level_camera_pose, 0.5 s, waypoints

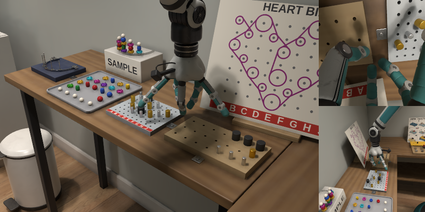R 65 416 777, 0 100 0, 24 0 97, 23, tips 0 -20 147, 111 -36 131, 11 16 147, -11 16 147, -111 -36 131. Base. Camera 1280, 0 47 88, 100 1 0
R516604444500600500524500597023t500500500i500500500m500500500r500500500l500500500 B500500500

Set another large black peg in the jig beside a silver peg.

R552605417500600500549500587029t500497500i502499498m502502500r499502500l499500499
